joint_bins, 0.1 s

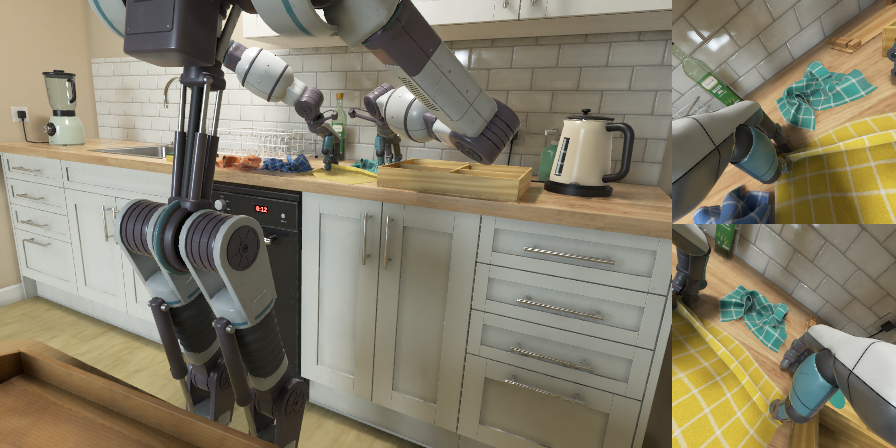R joints 58 32 -59 102 25 -80 57, 726 -71 939, 1 -1 -100, 100 -1 1, 60, tips 21 18 153, 30 98 155, 6 99 154. L joints 104 39 -122 97 44 -48 85, 762 168 931, 1 1 -100, -100 0 -1, 0, tips 22 -48 152, 32 -66 154, 6 -63 153. Torso joints 552. Base. Camera -654 -606 1128, 86 45 -25, 47 -88 3

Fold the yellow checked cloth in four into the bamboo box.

128 128 128 128 128 128 128 129 128 128 128 128 128 128 128 128 128 128 128 128 128 128 128 128 0 128 128 128 128 128 128 128 128 128 128 128 128 128
